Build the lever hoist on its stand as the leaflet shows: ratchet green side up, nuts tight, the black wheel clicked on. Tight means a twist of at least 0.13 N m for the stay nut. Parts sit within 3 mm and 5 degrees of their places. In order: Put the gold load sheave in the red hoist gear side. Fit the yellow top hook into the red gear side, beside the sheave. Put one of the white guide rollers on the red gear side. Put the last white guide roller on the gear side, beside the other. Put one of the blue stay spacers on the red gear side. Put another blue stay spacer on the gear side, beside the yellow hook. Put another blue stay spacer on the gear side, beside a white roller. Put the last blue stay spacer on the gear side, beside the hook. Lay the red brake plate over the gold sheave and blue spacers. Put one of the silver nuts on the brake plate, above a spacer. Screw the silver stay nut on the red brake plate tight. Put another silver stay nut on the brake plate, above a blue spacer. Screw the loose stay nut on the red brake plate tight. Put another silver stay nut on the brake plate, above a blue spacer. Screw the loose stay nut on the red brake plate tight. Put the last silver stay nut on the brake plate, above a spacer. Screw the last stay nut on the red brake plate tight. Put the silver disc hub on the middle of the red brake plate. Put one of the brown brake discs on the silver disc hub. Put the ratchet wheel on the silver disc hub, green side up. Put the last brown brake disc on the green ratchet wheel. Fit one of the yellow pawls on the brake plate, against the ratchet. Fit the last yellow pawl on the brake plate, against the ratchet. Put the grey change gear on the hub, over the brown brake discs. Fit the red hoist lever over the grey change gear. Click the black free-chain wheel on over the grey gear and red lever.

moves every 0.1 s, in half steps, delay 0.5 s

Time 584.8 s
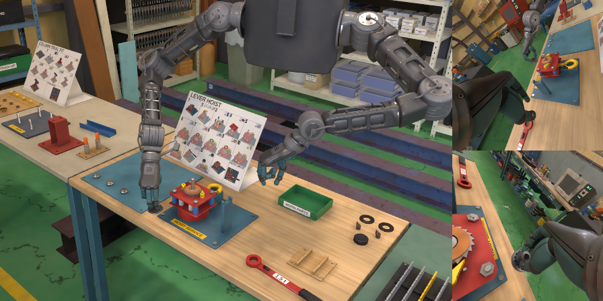C528 R442718567500600500493500400018t515529624i524561625m506562626r490543556e432635674 L534686547500600499600500503012t516472624i515434626m506456574r490460566e646617548

R567460526502524498500
R556476523502516500500
R546492520500510500500
R529508511500506500500
R513514505
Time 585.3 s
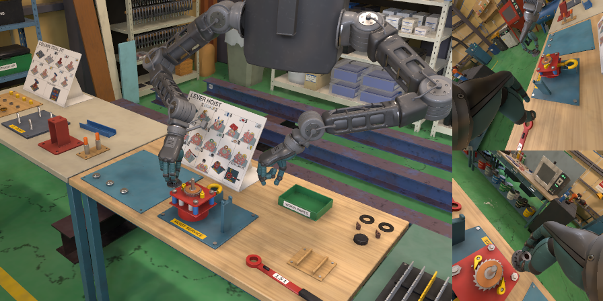C528 R459699574500600499462499407017t515529624i523561625m507561625r490543555e436638682 L534686547500600499600500503012t516472624i515434626m506456574r490460566e646617548

R502512500
hold
hold
hold
hold
